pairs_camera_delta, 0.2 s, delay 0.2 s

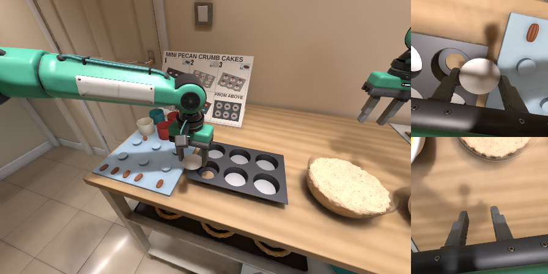R 472 -51 455, 0 79 62, -95 -18 24, 36. L -39 68 485, -1 79 61, -95 -19 23, 63. Base. Head -1 38. Camera 1255, 0 -79 -62

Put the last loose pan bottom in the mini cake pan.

R: position x=+0 y=+0 z=+0 rotation rx=+0.0 ry=+0.0 rz=+0.0 | L: position x=+47 y=+11 z=-6 rotation rx=+0.1 ry=+0.2 rz=-0.2 grip=-4 | base forward=+0 left=+0 turn_left=+0.0
